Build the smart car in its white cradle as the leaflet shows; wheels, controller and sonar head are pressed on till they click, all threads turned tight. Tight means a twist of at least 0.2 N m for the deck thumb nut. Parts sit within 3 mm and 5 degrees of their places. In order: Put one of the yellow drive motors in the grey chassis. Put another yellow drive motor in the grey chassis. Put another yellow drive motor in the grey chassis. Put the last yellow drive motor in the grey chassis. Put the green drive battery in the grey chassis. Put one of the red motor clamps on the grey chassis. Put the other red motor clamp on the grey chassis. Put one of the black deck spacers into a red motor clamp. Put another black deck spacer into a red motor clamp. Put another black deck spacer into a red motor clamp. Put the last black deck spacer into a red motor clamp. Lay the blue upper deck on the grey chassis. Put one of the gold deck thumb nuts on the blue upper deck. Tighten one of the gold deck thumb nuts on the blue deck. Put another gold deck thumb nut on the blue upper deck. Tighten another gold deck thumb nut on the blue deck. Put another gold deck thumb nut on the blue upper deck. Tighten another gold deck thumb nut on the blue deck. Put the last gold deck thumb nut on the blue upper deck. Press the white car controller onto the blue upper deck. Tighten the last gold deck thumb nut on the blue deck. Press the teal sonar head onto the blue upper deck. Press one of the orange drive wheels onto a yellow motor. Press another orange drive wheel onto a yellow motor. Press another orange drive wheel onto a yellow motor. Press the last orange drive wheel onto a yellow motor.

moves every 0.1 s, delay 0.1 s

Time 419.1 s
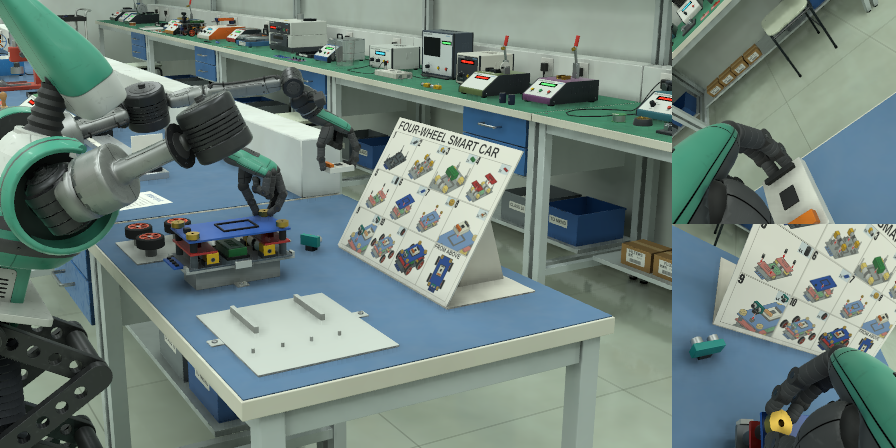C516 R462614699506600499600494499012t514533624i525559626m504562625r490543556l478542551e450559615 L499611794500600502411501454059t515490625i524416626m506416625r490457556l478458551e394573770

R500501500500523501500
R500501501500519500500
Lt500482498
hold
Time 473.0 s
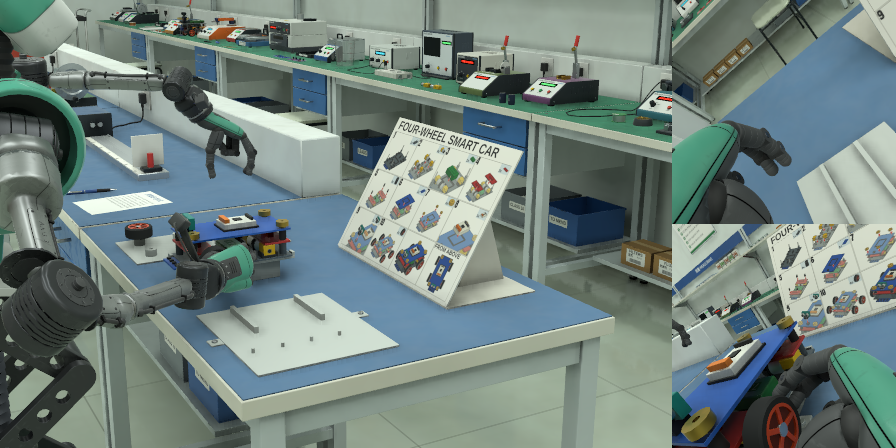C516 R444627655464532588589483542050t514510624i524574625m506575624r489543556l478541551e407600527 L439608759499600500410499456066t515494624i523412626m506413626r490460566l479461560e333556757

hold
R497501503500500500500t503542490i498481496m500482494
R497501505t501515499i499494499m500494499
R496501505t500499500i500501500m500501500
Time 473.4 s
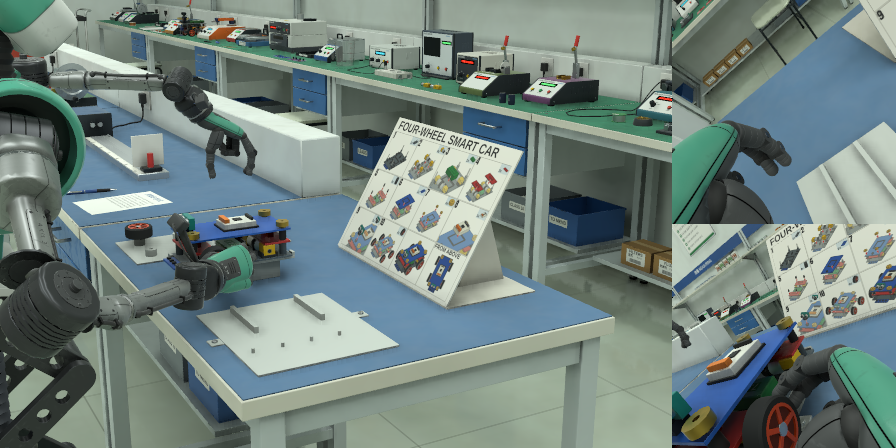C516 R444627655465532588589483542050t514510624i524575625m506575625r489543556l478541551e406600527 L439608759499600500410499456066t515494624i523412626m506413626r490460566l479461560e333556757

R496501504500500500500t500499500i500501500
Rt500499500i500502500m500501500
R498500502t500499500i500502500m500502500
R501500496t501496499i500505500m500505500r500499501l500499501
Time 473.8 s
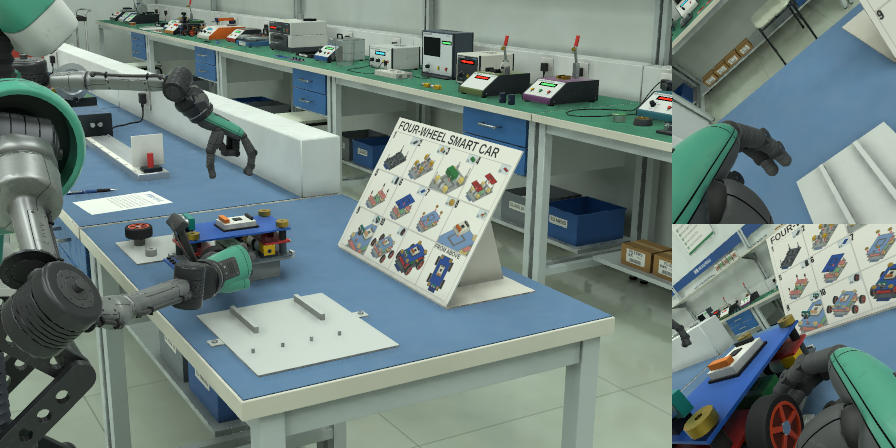C516 R443627656465532588589483542056t514507624i524578625m506578625r489543556l478541551e407600528 L439608759499600500410499456066t515494624i523412626m506413626r490460566l479461560e333556757

R505500489t501494500i499511500m500512500r500500503l500499504
R511500478t501492500i499515500m500515500r500499504l500499503
R515499472t501492500i500513500m500513500r501497505l501499506
R514494474497497498500t500495500i500507500r501497504l501499504
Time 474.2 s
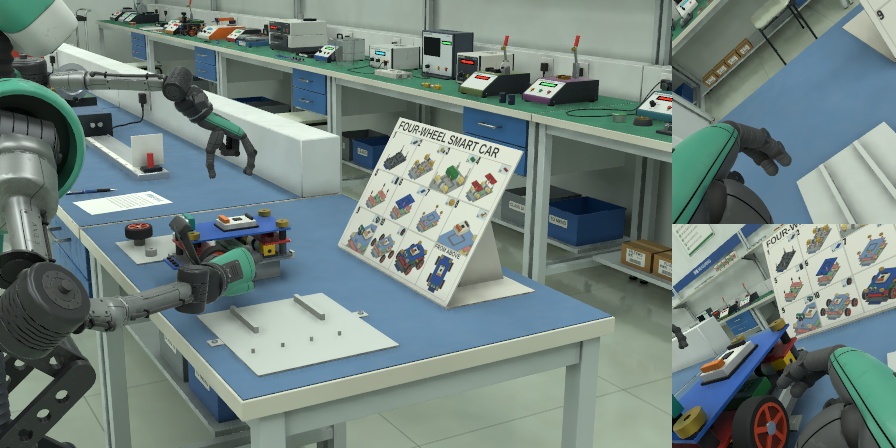C516 R446627650465532588589483542077t515500624i524592625m506592625r490542560l478540555e404600526 L439608759499600500410499456066t515494624i523412626m506413626r490460566l479461560e333556757

R510488484494495496500r500498504l501499504
R504484497493494494500t500500501r500500502
R499484507493494495500r500500502
R496485512494494495500
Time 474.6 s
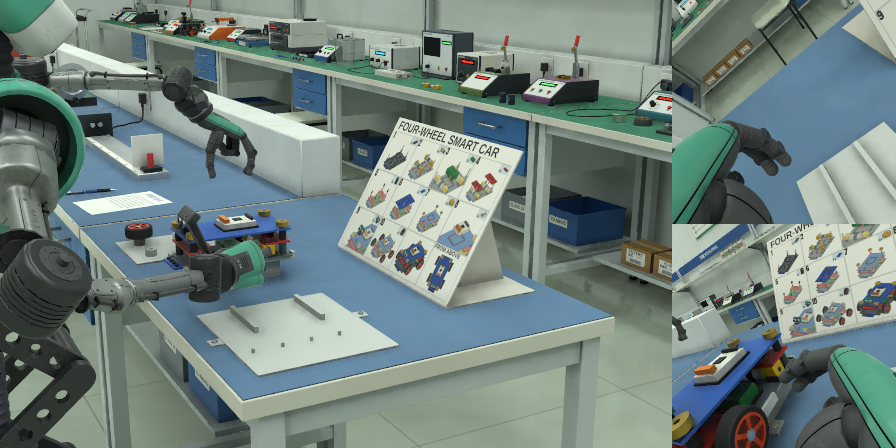C516 R449623645462541583585481549085t515496624i524596625m506596625r490539564l479539559e406591522 L439608759499600500410499456066t515494624i523412626m506413626r490460566l479461560e333556757

R496485512494494495500r500501501e529472504
R496485512494494495500r500501501e526474505
R496484511493494494500e524474506
R495484512493494494500e521480508
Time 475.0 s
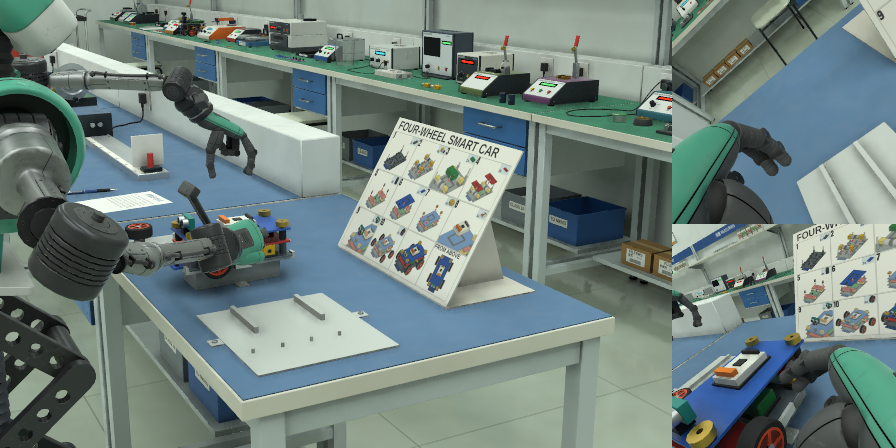C516 R447618650458550575579481558084t515497625i524596625m506596625r490540566l479539560e418580523 L439608759499600500410499456066t515494624i523412626m506413626r490460566l479461560e333556757

R495482515492494494500e517490509
R494481517492493494500e515501511
R495481517492493493500
R494483517492493493500
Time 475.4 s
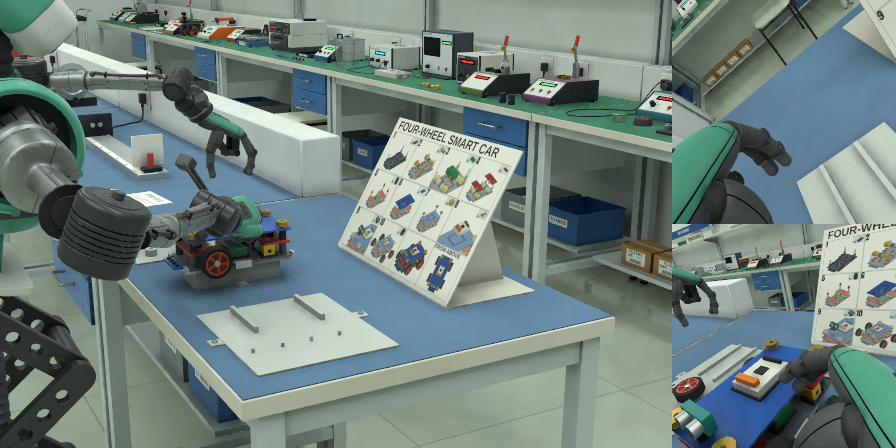C516 R445611656456562565572481567084t515497625i524596625m506596625r490540566l479539560e425575526 L439608759499600500410499456066t515494624i523412626m506413626r490460566l479461560e333556757

R492480523490492491500
R487475536485487486500
R482474550482483481500e545527575
R478482560482481477500e547516593
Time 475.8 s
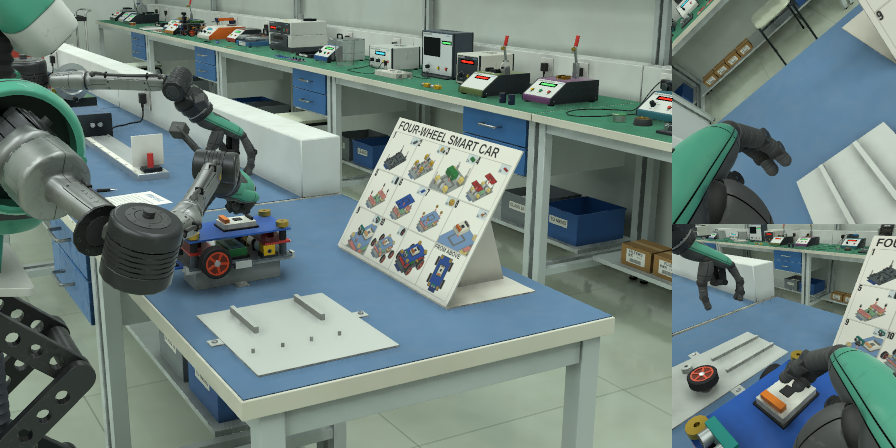C516 R441603666458578546558484580084t515497625i524596625m506596625r490540566l479539560e434584537 L439608759499600500410499456066t515494624i523412626m506413626r490460566l479461560e333556757

R475491564484480475500e538501598
R473497564486480474500e527490598
R472501563488480473500e514482593
R472509561490480472500
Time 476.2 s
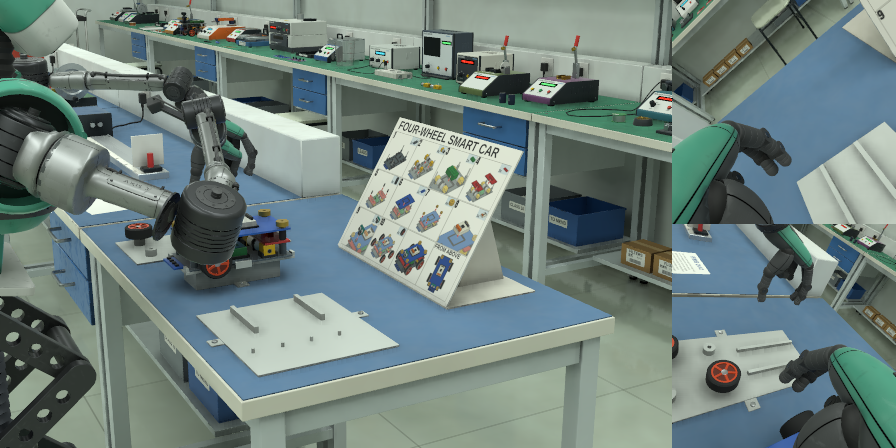C516 R433600691479596517529489595084t515497625i524596625m506596625r490540566l479539560e451586575 L440608759499600500410499456066t515494624i523412626m506413626r490460566l479461560e333556757

R473515560493480471500
R474523558495480471500
R476528553496482473500
R481531543497485477500
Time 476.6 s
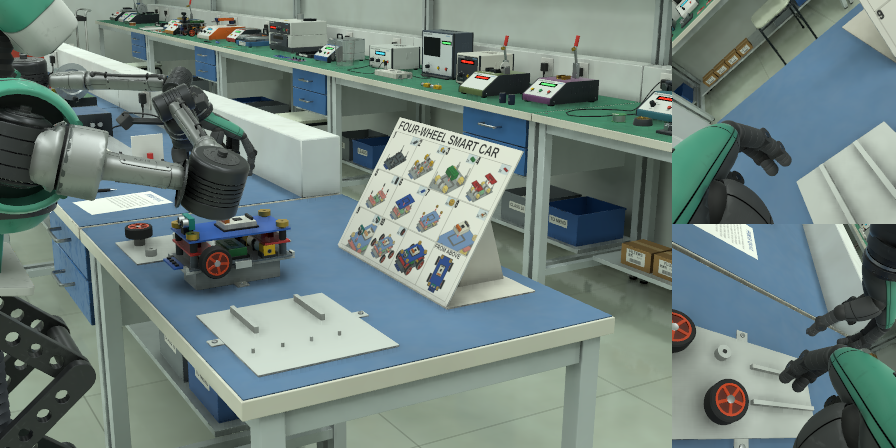C516 R424607714516599505498495600084t515497625i524596625m506596625r490540566l479539560e450579607 L439608759499600500410499456066t515494624i523412626m506413626r490460566l479461560e333556757

R486533530499488484500e484499530
R493533516500493491500
R497530506
R500523501
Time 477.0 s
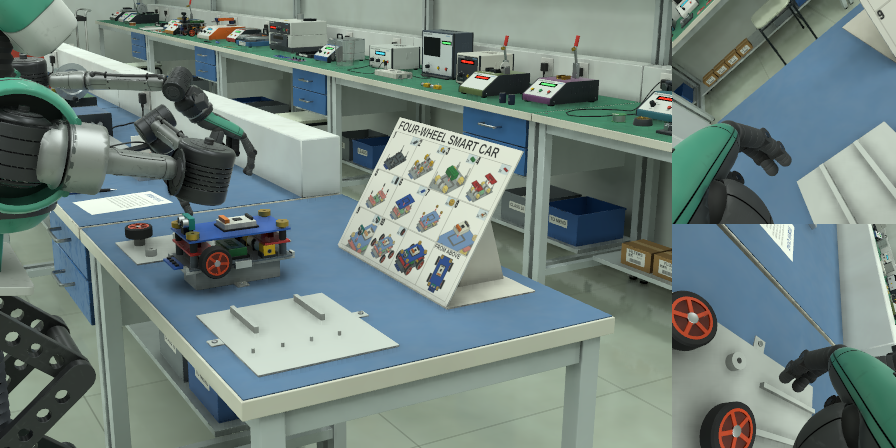C516 R420619725535594505484500599084t515497625i524596625m506596625r490540566l479539560e443577621 L439608759499600500410499456066t515494624i523412626m506413626r490460566l479461560e333556757

R500514500
R500506500
hold
hold
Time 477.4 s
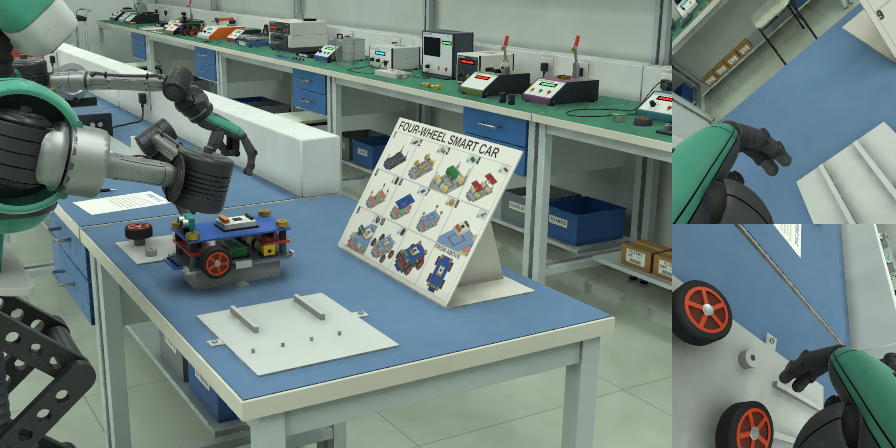C516 R420624726534594506484500599084t515497625i524596625m506596625r490540566l479539560e442581621 L439608759499600500410499456066t515494624i523412626m506413626r490460566l479461560e333556757

R500499498500499500500
R500498496
R501498495
R501500495499500500500
R500502497
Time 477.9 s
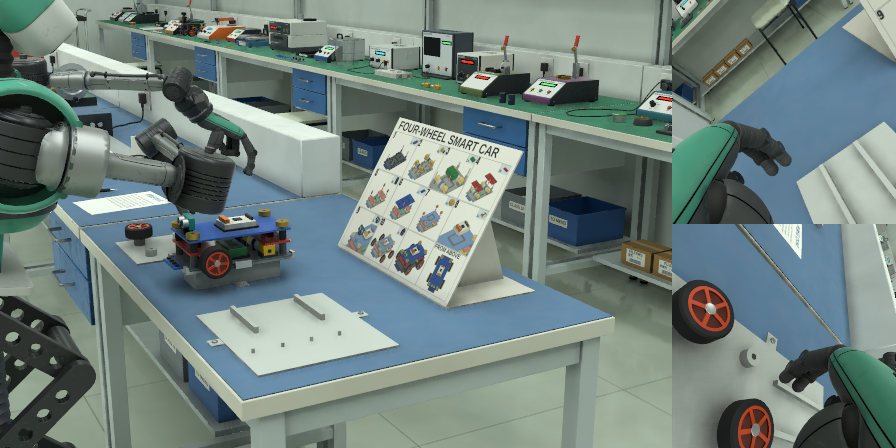C516 R420624725534594506483500599084t515497625i524596625m506596625r490540566l479539560e443581620 L439608759499600500410499456066t515494624i523412626m506413626r490460566l479461560e333556757

R499504499
R500503499
hold
hold
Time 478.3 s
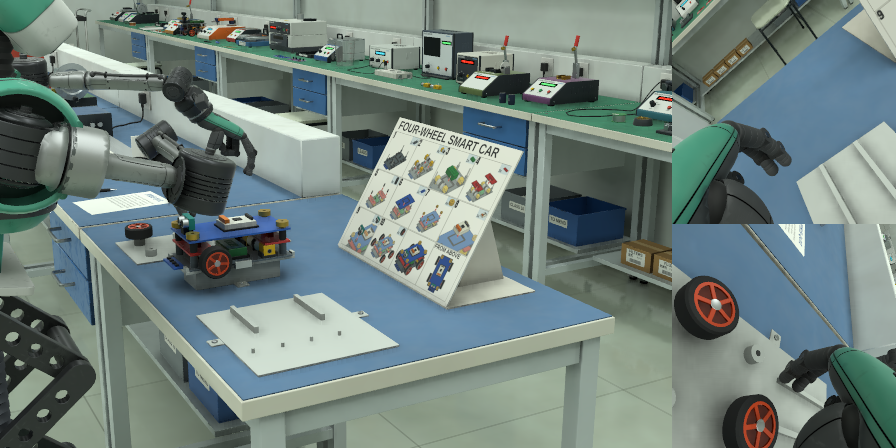C516 R421625724534594505483500599084t515497625i524596625m506596625r490540566l479539560e443581619 L439608759499600500410499456066t515494624i523412626m506413626r490460566l479461560e333556757

hold
R499506500t500505500i500493500m500494500
R499512500t500510500i500488500m500488500
R500515500t500511500i500487500m500487500
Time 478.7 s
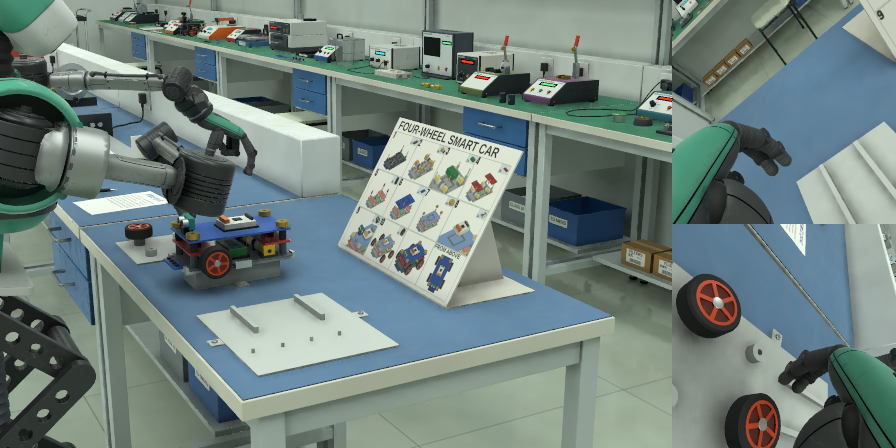C516 R420627723534594505483501599077t515500625i524592625m506593625r490540566l479539560e443581619 L439608759499600500410499456066t515494624i523412626m506413626r490460566l479461560e333556757

R500514501t500510499i500488500m500488500
R500510500t500510500i500495500m500495500
R500507500t500504500i500496500m500495500
Rt501503500m500498500
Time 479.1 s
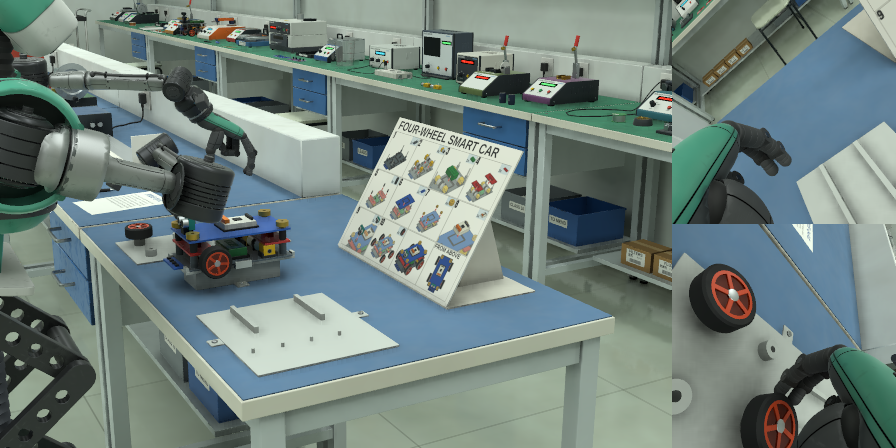C516 R420631724534594505483500599054t514511624i524580625m506581625r490540566l479539560e442584619 L439608759499600500410499456066t515494624i523412626m506413626r490460566l479461560e333556757

Rt502511499i499493499m500494499r500500498l500501498
Rt502520498i499490499m500491498r500500497l501500497
Rt502522497i499490499m500491498l501500497
Rt502523497i499488499m500489498r500500497l501501497
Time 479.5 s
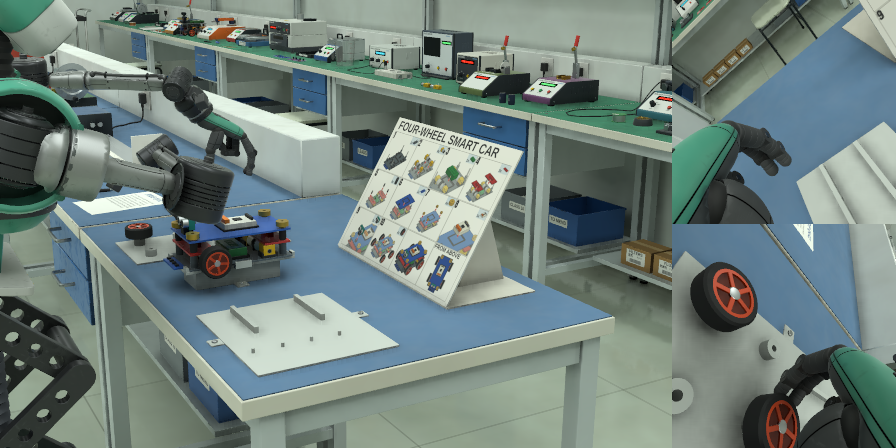C516 R421632724534594506483500599052t514512624i524578625m506579625r490540563l479539557e442584619 L439608759499600500410499456066t515494624i523412626m506413626r490460566l479461560e333556757

Rr500500497l501500498
Rr500500497l500500498
Rt503523496r500500497l500500498
R500499499
R500496499r499501498l500501498
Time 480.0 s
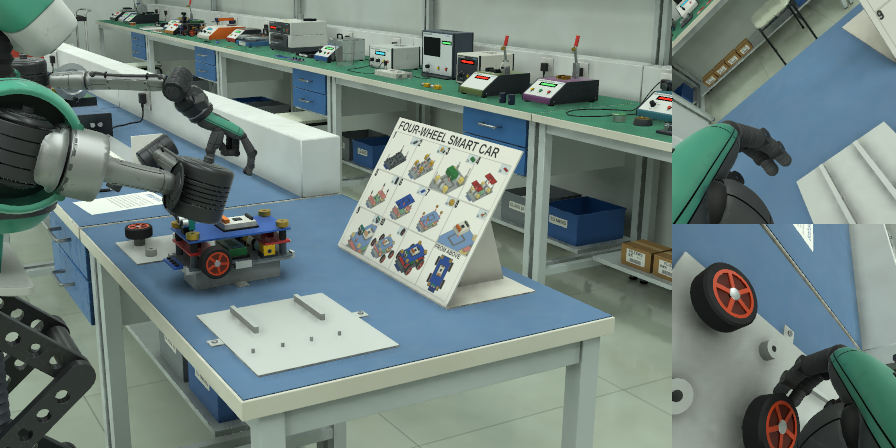C516 R420632724534594506483500599051t514512624i524578626m506578625r491540560l479540554e442584619 L439608759499600500410499456066t515494624i523412626m506413626r490460566l479461560e333556757

R500491500
R501485500500500501500
R502479497500501502500r500501499l500501499
R506475493501503504500e508489493
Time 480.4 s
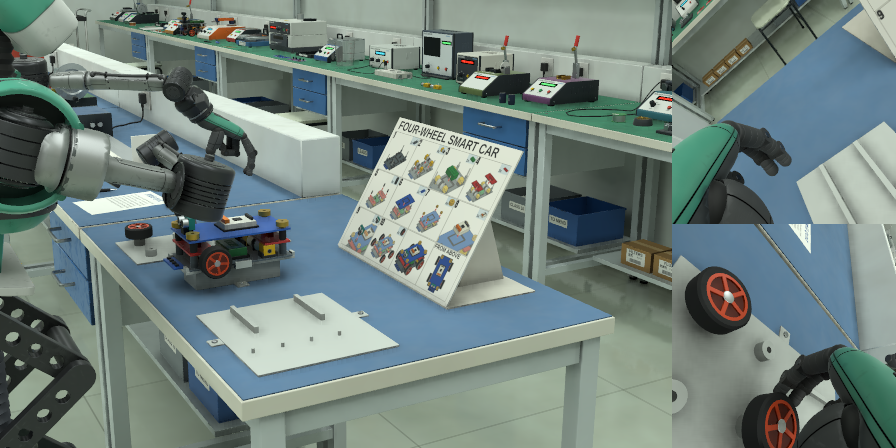C516 R421629724534594505483500599051t516512624i524578626m506579625r490541558l479541552e443583619 L439608759499600500410499456066t515494624i523412626m506413626r490460566l479461560e333556757

R513466485502507510500
R521458477503511516500r500501499
R527450469503514521500
R531448465504516524500
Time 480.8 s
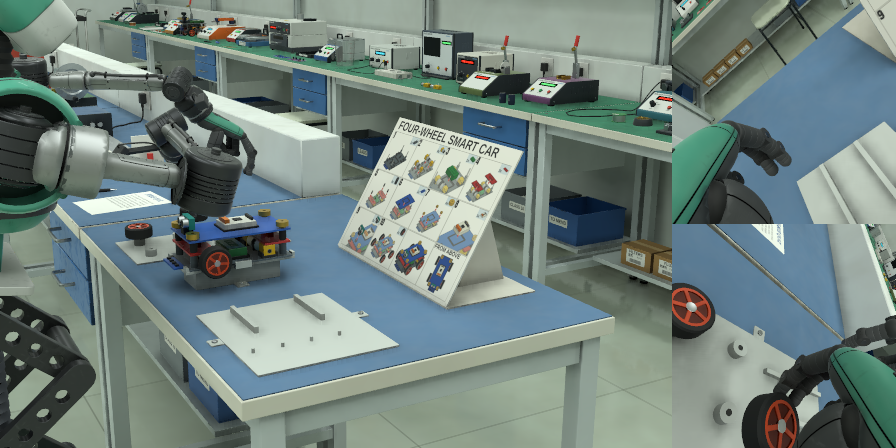C516 R425616718522597506492496600051t516512624i524578626m506579625r490542557l478541551e447580612 L439608759499600500410499456066t515494624i523412626m506413626r490460566l479461560e333556757

R533448462504517525500
R534454460505517525500
R537466456506517525500e508503447
R541479451508517524500
